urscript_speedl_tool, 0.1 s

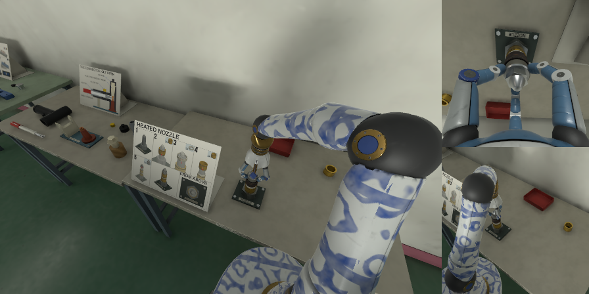R 133 602 433, -1 100 1, -66 -1 75, 38, tips 0 -27 145, 26 17 146, -20 12 145. Base. Camera 752, 0 71 70, 100 0 0

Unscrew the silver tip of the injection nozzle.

speedl(in_tool([0.000, 0.000, 0.000, 0.02, -0.02, -2.08]), a=5)
rq_move(213)
set_thumb([0.000, 0.000, 0.000])
set_index([0.000, 0.000, 0.000])
set_middle([0.000, 0.000, 0.000])
set_base([0.000, 0.000, 0.00])
